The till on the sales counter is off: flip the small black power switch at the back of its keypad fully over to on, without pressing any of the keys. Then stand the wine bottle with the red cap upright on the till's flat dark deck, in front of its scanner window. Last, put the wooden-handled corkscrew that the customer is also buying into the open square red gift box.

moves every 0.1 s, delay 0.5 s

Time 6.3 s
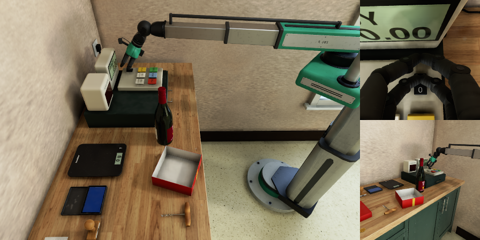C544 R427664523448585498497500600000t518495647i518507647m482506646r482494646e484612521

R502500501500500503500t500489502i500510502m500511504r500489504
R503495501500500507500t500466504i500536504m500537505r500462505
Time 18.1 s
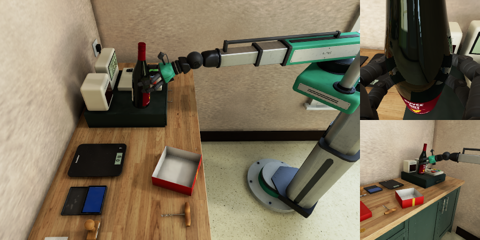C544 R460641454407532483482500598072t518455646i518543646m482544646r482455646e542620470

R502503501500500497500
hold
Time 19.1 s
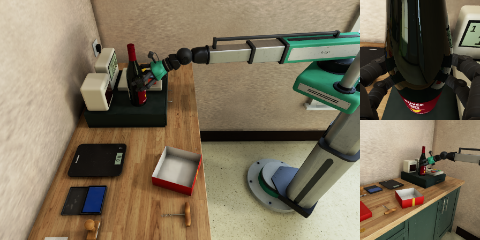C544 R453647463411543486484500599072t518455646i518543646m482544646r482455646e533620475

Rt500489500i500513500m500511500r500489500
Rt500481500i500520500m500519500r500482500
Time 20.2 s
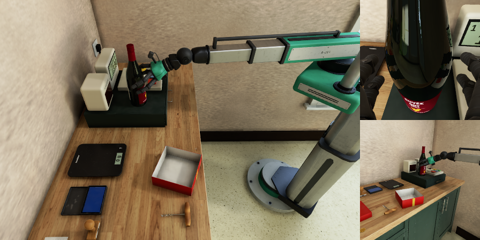C544 R453647463411544486484500599119t518432647i518567647m482567647r482434647e533620475

R523500503t500512500i500488500m500489500r500511500
R537500506i500489500m500489500r500511500
R545501506t500507500i500489500m500489500r500511500
R548502500503499500500t500504500i500489500m500489500r500511500
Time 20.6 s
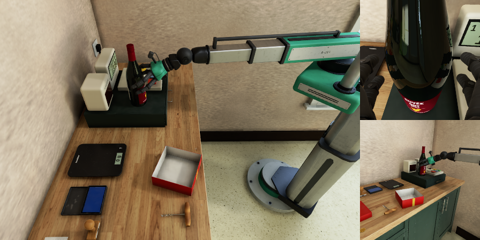C544 R453647463411544486484500599118t518433647i518567647m482567647r482434647e533620475

R545504490506498499500t500504500i500489500m500489500r500511500
R535507474509496497500t500506500i500488500m500489500r500511500
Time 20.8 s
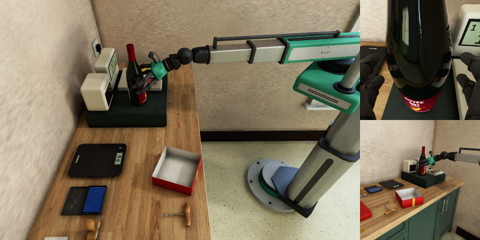C544 R455647463411544486484500599114t518435647i518565647m482565647r482435647e534620476

R525510461512495496500t500508500i500488500m500489500r500512500
R517511455513494496500t500509500i500488500m500488500r500512500
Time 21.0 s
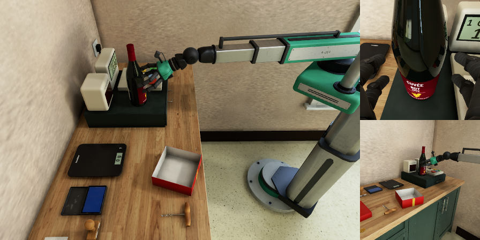C544 R463647464411543486484500599097t518444647i518556647m482557647r482443647e542620477

R514511454513493495500t500509500i500488500m500488500r500512500
R512511454514493495500t500508500i500495500m500490500r500505500
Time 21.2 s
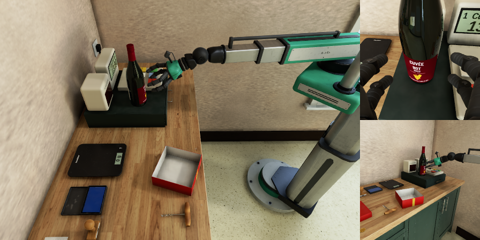C544 R473648464411543486484498599088t518447647i518550647m482551647r482450647e553621477

R511511453514493495500t500511500i500495500m500494500r500505500
R510510453513493496500t500512500i500496500m500496500r500504500
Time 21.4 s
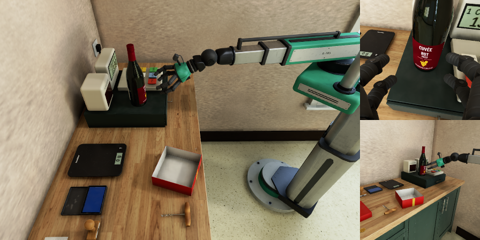C544 R482649459412546487481492598078t518449647i518544647m482544647r482456647e560621473

R510509453513492496500t500504499i500492499m500493499r500508499
R511509452513491496500t500510497i500481495m500482495r500519495
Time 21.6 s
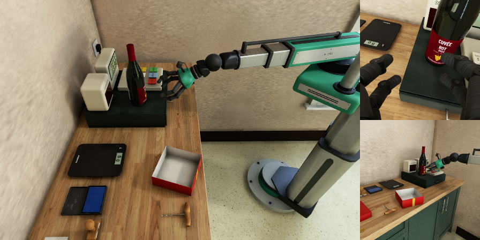C544 R487652447415551488475481595062t518456647i518535647m482536647r482465647e563621459

R512508452512491496500t500503500i500500499m500501500r500501500
R512507453512492497500i500505501m500505501r500495501
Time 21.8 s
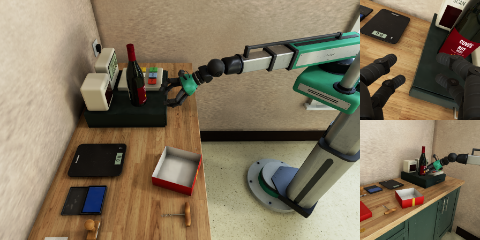C544 R489654439416554489471474592054t518460647i518531647m482531647r482469647e564621454

R512506453512491497500
R513505453512490498500
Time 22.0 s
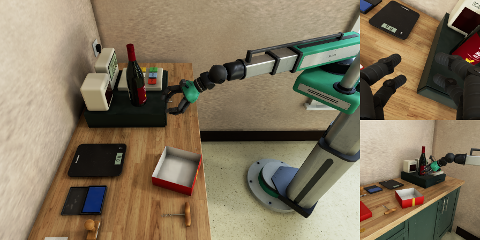C544 R491656429419557490465466587045t518468647i518529647m482528647r482471647e564621445

R513505453512491498500
R513504453512491498500m500501500
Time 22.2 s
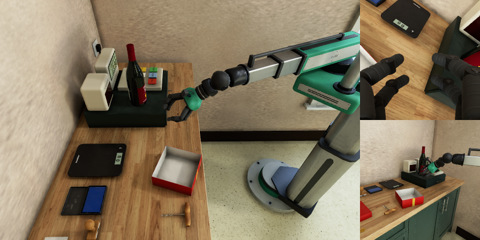C544 R494658418421561491458458581035t518471646i518522646m482522646r482478646e564621435

R514504453512490498500
R514504453512490498500
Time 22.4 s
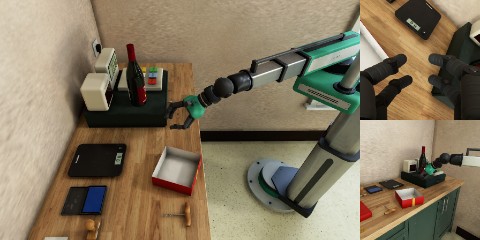C544 R496660408423563492453452574033t518473646i518523645m482523646r482477646e565621425

R514503453512490498500
R514503453512490499500
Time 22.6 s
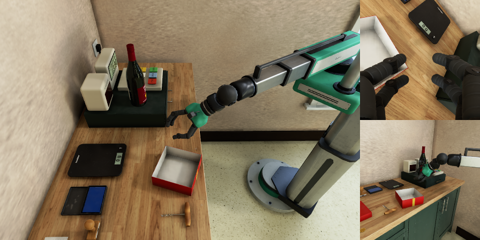C544 R500661395425566493445444563037t518473647i518526647m482526647r482473647e567621410

R515503453512489499500
R515503453511489499500
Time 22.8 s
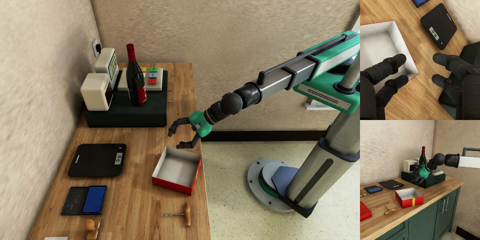C544 R502662387426567494442441556037t518473647i518527647m482526647r482473647e568621405

R515502453511490499500
R515502454511490499500
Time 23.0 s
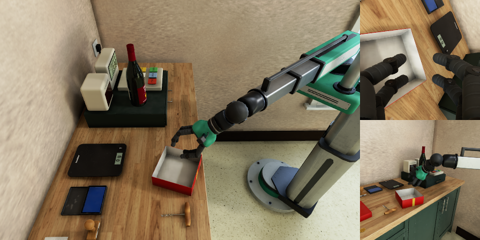C544 R505663376427568495437437545038t518473647i518527647m482527647r482473647e570621395

R514502457511490499500
R511501465509492499500
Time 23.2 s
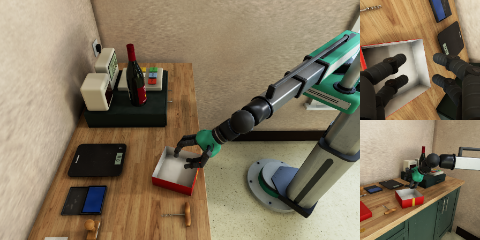C544 R509664363428570496433433531038t518473647i518527647m482527647r482473647e572621380

R509500474506494500500
R505500487503497500500
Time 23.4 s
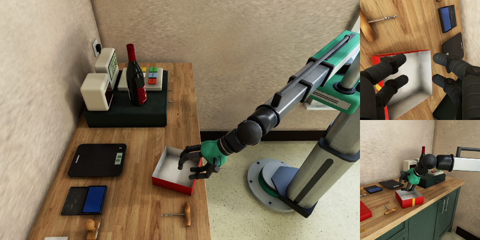C544 R513664353429570496430431520038t518473647i518527647m482527647r482473647e574621370

R502500496
hold
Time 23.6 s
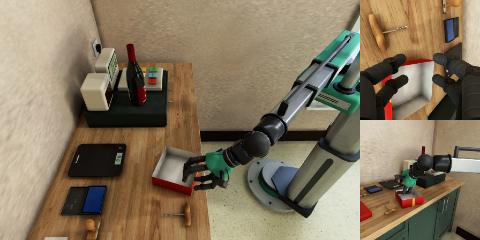C544 R515665345430571497429430511038t518473647i518527647m482527647r482473647e575621365

hold
R500502501
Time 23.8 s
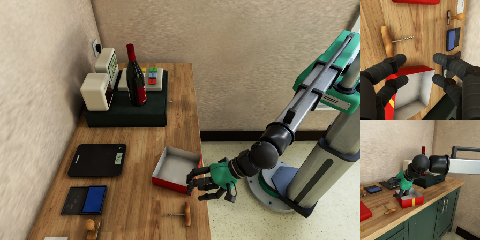C544 R518665337430572498428430501038t518473647i518527647m482527647r482473647e577621357

R500508500e499508501
R499517500e499516501
